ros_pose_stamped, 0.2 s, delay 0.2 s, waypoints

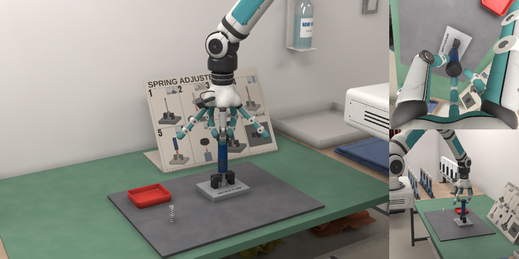R 523 314 936, 0 0 -100, 89 -45 0, 43, tips 0 -29 147, 113 -37 129, 17 24 147, -17 24 147, -114 -37 128. Camera -653 934 1417, 86 -39 -33, -42 -91 -2
pose: {position: {x: 0.5227, y: 0.3142, z: 0.9359}, orientation: {x: 0.851, y: 0.525, z: 0.001, w: 0.001}}
gripper: {position: 0.0428}
thumb: {thumb_x: 0.0000, thumb_y: -0.0290, thumb_z: 0.1467}
index: {index_x: 0.1128, index_y: -0.0368, index_z: 0.1292}
middle: {middle_x: 0.0174, middle_y: 0.0240, middle_z: 0.1470}
ring: {ring_x: -0.0172, ring_y: 0.0240, ring_z: 0.1467}
little: {little_x: -0.1136, little_y: -0.0368, little_z: 0.1283}

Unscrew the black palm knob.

pose: {position: {x: 0.5225, y: 0.3133, z: 0.9360}, orientation: {x: 0.990, y: 0.138, z: -0.001, w: 0.002}}
gripper: {position: 0.0435}
thumb: {thumb_x: 0.0000, thumb_y: -0.0296, thumb_z: 0.1467}
index: {index_x: 0.1127, index_y: -0.0369, index_z: 0.1293}
middle: {middle_x: 0.0174, middle_y: 0.0242, middle_z: 0.1469}
ring: {ring_x: -0.0176, ring_y: 0.0250, ring_z: 0.1467}
little: {little_x: -0.1133, little_y: -0.0367, little_z: 0.1295}
